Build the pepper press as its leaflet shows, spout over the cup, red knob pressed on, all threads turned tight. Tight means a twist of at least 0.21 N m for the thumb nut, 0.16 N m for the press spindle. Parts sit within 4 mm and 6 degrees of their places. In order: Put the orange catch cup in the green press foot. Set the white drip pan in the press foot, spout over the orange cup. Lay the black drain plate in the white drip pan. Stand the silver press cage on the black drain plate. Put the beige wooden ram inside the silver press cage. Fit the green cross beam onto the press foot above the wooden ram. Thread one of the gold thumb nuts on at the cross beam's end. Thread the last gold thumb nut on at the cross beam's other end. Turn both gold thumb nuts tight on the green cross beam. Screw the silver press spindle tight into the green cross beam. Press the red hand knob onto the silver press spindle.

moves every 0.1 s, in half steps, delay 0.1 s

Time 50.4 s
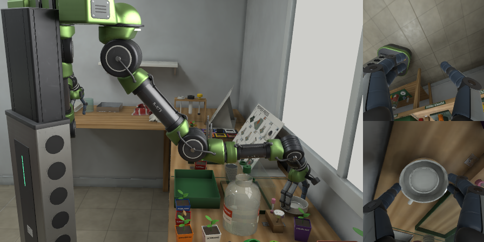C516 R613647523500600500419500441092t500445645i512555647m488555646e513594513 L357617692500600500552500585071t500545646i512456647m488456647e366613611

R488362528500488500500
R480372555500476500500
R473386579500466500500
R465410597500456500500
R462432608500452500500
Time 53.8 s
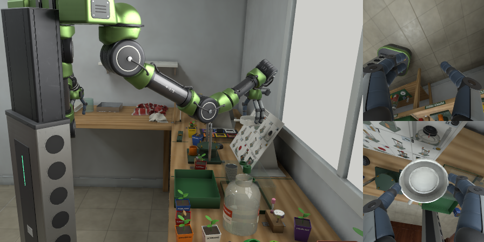C516 R584593611500600500539501408092t500445645i512555647m488555646e520571556 L355617691500600500552500586071t500545646i512456647m488456647e363613610

B482522551
B479525559
B479526560
B482522552
B488516537
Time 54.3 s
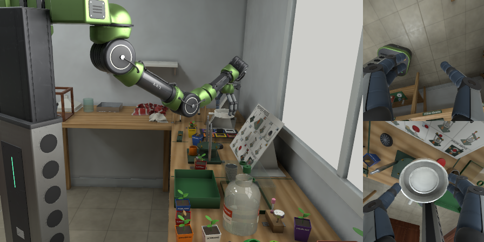C516 R546592649500600500558500418092t500445645i512555647m488555647e498571581 L305617679501600500532500595071t500545646i512456647m488456647e334613602

B494507518
hold
hold
hold
hold
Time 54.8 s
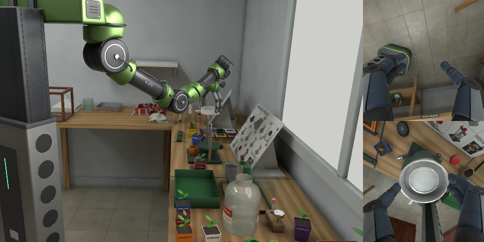C516 R542593653499600500560500420092t500445645i512555647m488555647e495571584 L301617676500600500530500596071t500545646i512456647m488456647e330613600

hold
hold
hold
hold
hold
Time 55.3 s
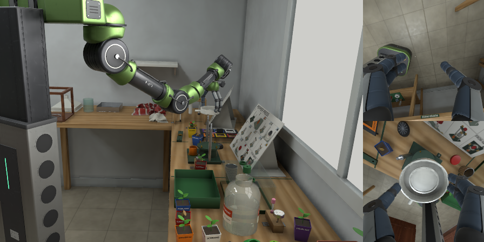C516 R541593653500600500560500420092t500445645i512555647m488555647e495571584 L300617676500600500529500596071t500545646i512456647m488456647e329613600

hold
hold
hold
hold
R499522499
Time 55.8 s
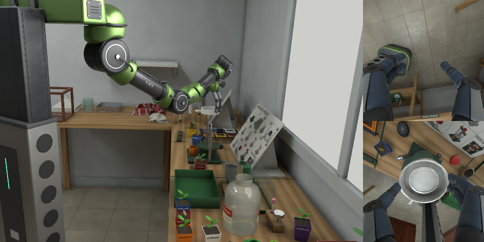C516 R541593653500600500560500420092t500445645i512555647m488555647e495571584 L300617676500600500529500596071t500545646i512456647m488456647e329613600

R500548500
R500582503
R500602503497500500500
R498620504
R499628501499502499500
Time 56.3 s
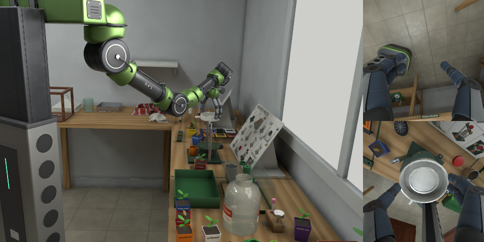C516 R542606654500600499560500420092t500445645i512555647m488555647e492575582 L300617676500600500529500596071t500545646i512456647m488456647e329613600

R497622500
R499608499
R499584499
R499564499
R497538497
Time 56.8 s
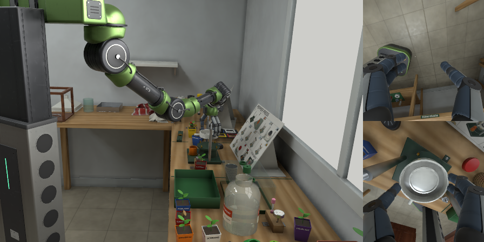C516 R541628655500600499559499420092t500445645i512555647m488555647e490579581 L300617676500600500529500596071t500545646i512456647m488456647e329613600

hold
hold
R500498497
hold
hold
R500510497500498500500
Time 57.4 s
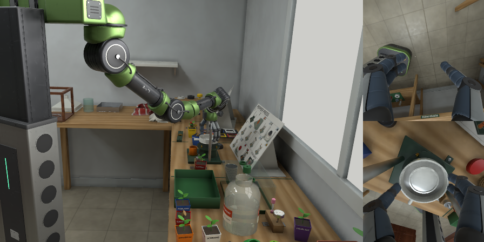C516 R541632654500600499559499420092t500445645i512555647m488555647e490580580 L300617676500600500529500596071t500545646i512456647m488456647e329613600

R499522499500496500500
R499526499
R499522499
R499516499
R500512497
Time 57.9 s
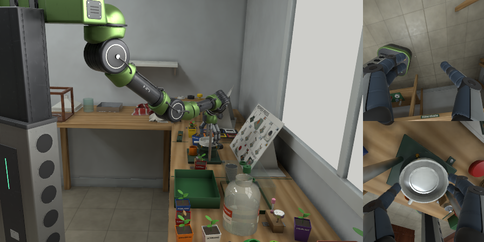C516 R541637655500600499561499421092t500445645i512555647m488555647e490579580 L300617676500600500529500596071t500545646i512456647m488456647e329613600

R500508497
hold
hold
hold
R497500497t500514501i500488501m500488501 L521500505500506500500
Rt500505500i500496500m500496500 L545502515500512500500
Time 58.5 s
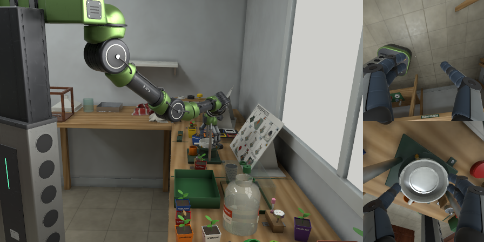C516 R542638654500600499561499421092t500445645i512555647m488555647e490579580 L300617676500600500530500596071t500545646i512456647m488456647e330613600

Rt500499500i500501500m500501500 L576504524500520500500
Rt500498500i500502500m500502500 L598506530500526500500
R499498499t500497500i500503500m500503500 L617508532500532500500
R499490499t500496500i500504500m500504500 L628510532501534499500
R499470499t500493500i500506500m500506500 L632510534501534499500
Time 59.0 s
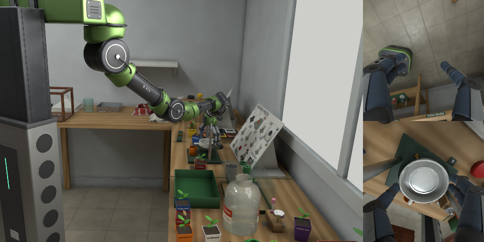C516 R541638654500600499561499421098t500442645i512558647m488558646e490579580 L317618682499600500544501590071t500545646i512456647m488456647e334613601

R500444497t500495500i500503500m500503500 L632508537501534499500
R503412497501498499500 L634508538501534499500
R509388497504492496500 L634508538500534497500
R521374499512478486500 L634510538500532497500
R537372498516464476500 L634508538500530497500
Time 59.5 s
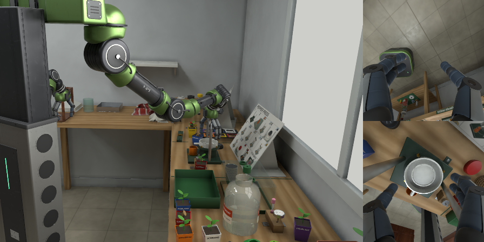C516 R542624655502600500563499422107t500437645i512562647m488562647e491578581 L344620690499600500564500577071t500545646i512456647m488456647e339613606

R554386493522446465500 L634508538501528499500
R565406487522432457500 L632508537501528499500
R573434483518424449500 L632508537501526499500
R575456480513424444500 L632508537500526500500
R577472479508426439500 L634510538500524500500
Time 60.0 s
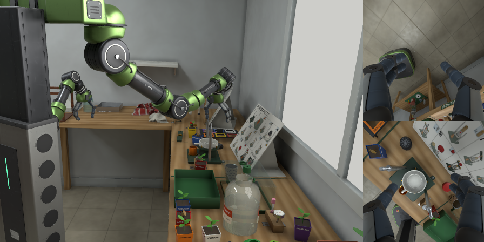C516 R555604654524595520587488453107t500437645i512562647m488562647e495575579 L371622699500600500578500563071t500545646i512456647m488456647e346610615

R575482478504426435500 L632510540501522499500
R573490472497428433500 L632508540501520499500
R567494463490430432500 L631508538501520499500
R560498453480432433500 L632508537501518499500
R552498445473432434500 L634508538500518497500
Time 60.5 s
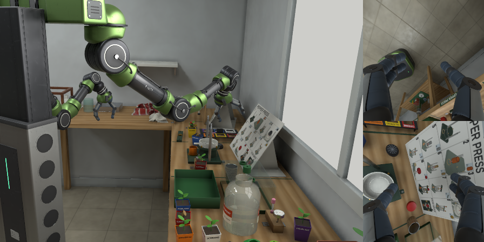C516 R571601649549578539585448498107t500437645i512562647m488562647e495579575 L398624707499600500587501550071t500545646i512456647m488456647e357604625

R541500433465434437500 L632508540500516497500
R530500421457434438500 L629508540501514499500
R516502407450436442500 L618508534501512499500
R504504397443436449500 L603506529501510499500
R490506385437438458500 L580504523501508499500
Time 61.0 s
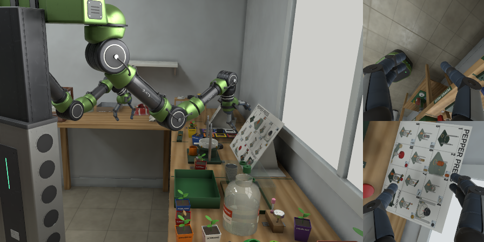C516 R579601634560565546546425547107t500437645i512562647m488562647e490589568 L424627715499600500591501541071t500545646i512456647m488456647e370593635

R477508375433440465500 L560502517501506499500
R466512369431442474500 L535500511
R456516365431442483500
R448518367434444494500
R441520369435448501500
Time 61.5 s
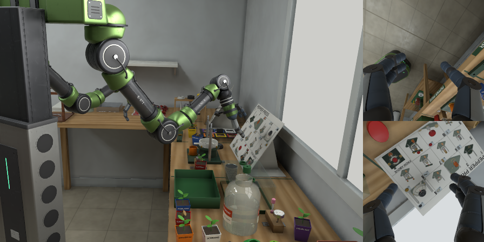C516 R574604609556573540502451587107t500437645i512562647m488562647e481599558 L434627718499600500593501537071t500545646i512456647m488456647e374589639

R436522370438448507500
R433522373440448513500
R432522374444446517500
R432520374447444520500
R432520374450440523500 L499498499
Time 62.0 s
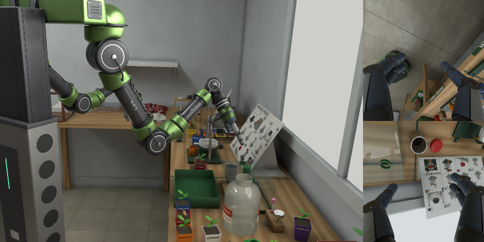C516 R561609583539589524469488594107t500437645i512562647m488562647e472606549 L434627718500600500593500537071t500545646i512456647m488456647e374589639

R431520375454438524500
R428522378457436527500
R426522380463436530500
R432522391470440529500
R438520404477446528500
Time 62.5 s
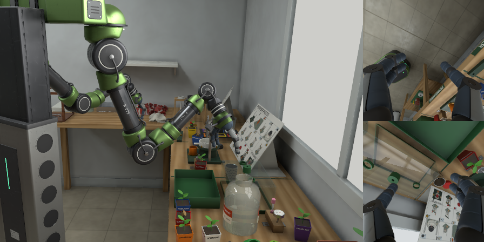C516 R547614558515599507432505573107t500437645i512562647m488562647e462612539 L434627718500600500593500538071t500545646i512456647m488456647e374589639

R451516425485456522500
R463512444490466518500
R478508466494478511500
hold
R493500493
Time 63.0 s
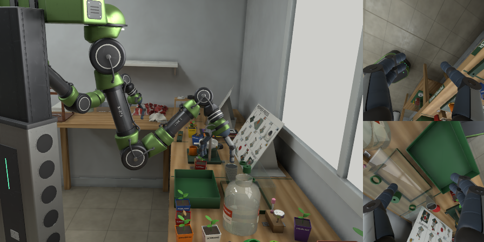C516 R539617544500600500414500552107t500437645i512562647m488562647e457613534 L434627718500600500593500538071t500545646i512456647m488456647e374589639

hold
hold
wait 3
L496500501
R497498500
hold
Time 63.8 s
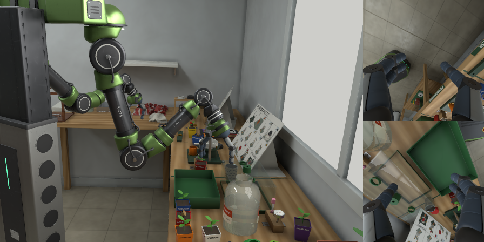C516 R539617544500600500414500551107t500437645i512562647m488562647e457613534 L434627718500600500593500537071t500545646i512456647m488456647e374589639

hold
hold
B501502498
B504506491
B508512482
B512519472
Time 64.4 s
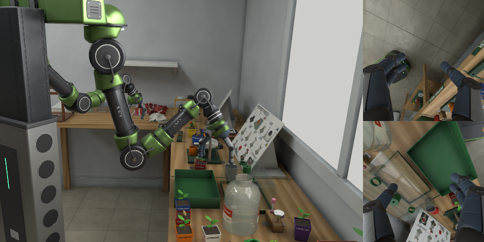C516 R538617543500600500415500553107t500437645i512562647m488562647e456613535 L436627719500600500593500536071t500545646i512456647m488456647e375588642

B516526463
B520532454
B524538446
B527542439
B531546432
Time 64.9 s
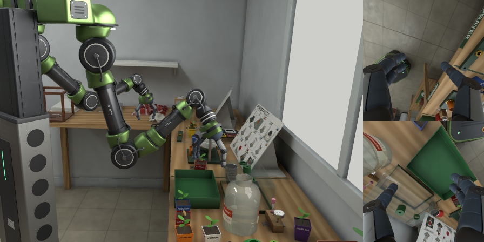C516 R528617535500600500425500566107t500437645i512562647m488562647e445613540 L456627725500600500598500520071t500545646i512456647m488456647e385588659

B533548427
B535551423
B537553420
B538555418
B538556417
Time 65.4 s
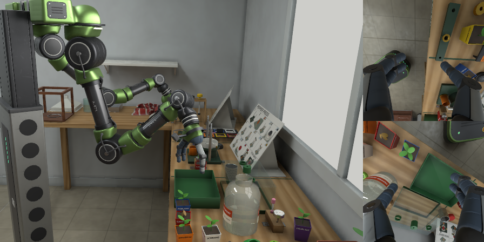C516 R506617522500600500449500586107t500437645i512562647m488562647e430613552 L497627725500600500599500489071t500545646i512456647m488456647e406588683

B538555418
B537554420
B536552422
B534550426
B531546431
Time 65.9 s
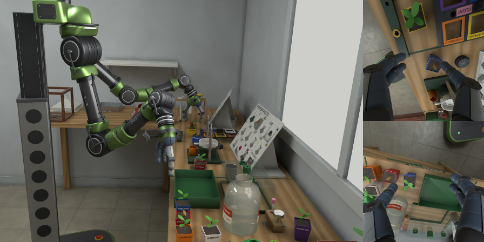C516 R486617518500600500473500596107t500437645i512562647m488562647e419613568 L530627716500600500593500463071t500545646i512456647m488456647e435588701

B528542437
B525538444
B521533452
B517527461
B513521470
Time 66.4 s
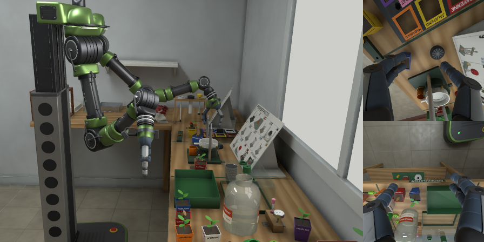C516 R469617519500600500494500600107t500437645i512562647m488562647e414613581 L554628703500600500583500445071t500545646i512456647m488456647e456589708

B509514479
B505507488
hold
hold
hold
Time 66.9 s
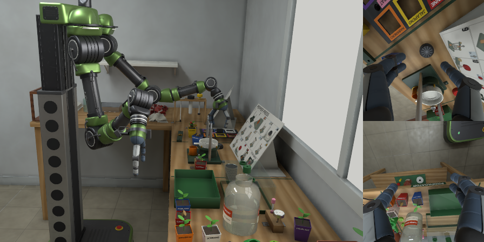C516 R465617519500600500500500600107t500437645i512562647m488562647e414613583 L560627698500600500580500440071t500545646i512456647m488456647e460589708

hold
hold
L502518496
L503536486500502500500
L502560479500504500500
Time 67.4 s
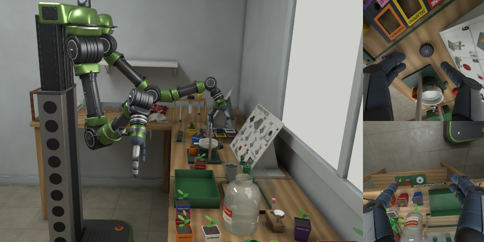C516 R465617519500600500500500600107t500437645i512562647m488562647e414613583 L560629698500600500580500440071t500545646i512456647m488456647e460589708

L503576477
L502580484
L502576490499502499500
L500564494
L499550499
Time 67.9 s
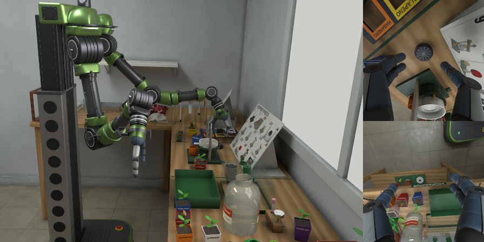C516 R465617519500600500500500600107t500437645i512562647m488562647e414613583 L561645694500600500579500438071t500545646i512456647m488456647e460589707

L499530499
L497514500
hold
hold
hold
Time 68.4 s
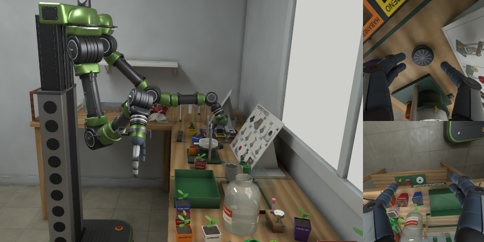C516 R465617519500600500500500600107t500437645i512562647m488562647e414613583 L561649694500600500579500438071t500545646i512456647m488456647e460589707

hold
L496518501t500495500i500505500m500505500
L497536500
L496550498t500495500
L497548500500500500500t500495500i500505500m500505500
L497534500t500495500i500505500m500505500
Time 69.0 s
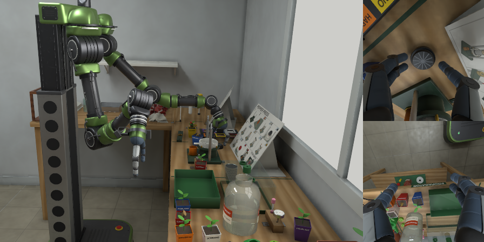C516 R465617519500600500500500600107t500437645i512562647m488562647e414613583 L561655694500600500579500438060t500539646i512461647m488461647e461588707

Lt500495500i500505500m500505500
Lt500495500i500505500m500505500
Lt500495500i500505500m500505500
Lt500499500i500501500m500506500
Lt500496499i500503499m500503499
Lt500491498i500507499m500506499
Lt500485497i500510498m500509498
Lt500486497i500510498m500510498
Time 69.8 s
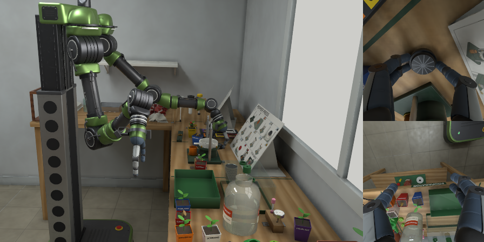C516 R465617519500600500500500600107t500437645i512562647m488562647e414613583 L561658694500600500579500438048t500533645i512467647m488467647e461588706

L497494503t500486497i500511498m500511498
L497474503
L499446501
L499412501
L497386500
L497366500
